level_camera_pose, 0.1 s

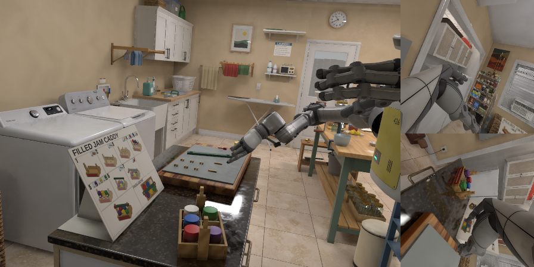R 168 375 1182, -65 71 26, -37 0 -93, 40, tips 12 12 134, 16 89 136, 7 47 80, -11 43 71. L 221 30 468, -76 34 56, 65 40 64, 104, tips 9 10 133, 25 -112 135, 6 -113 135, -11 -113 131. Base. Camera 1465, 2 23 97, 100 -9 0
R542594546435571526463500407040t500500500i500500500m500500500r500500500 L555508367424534556565540564104t500500500i500500500m500500500r500500500 B500500500

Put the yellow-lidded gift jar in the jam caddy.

R545594560438571533454500411040
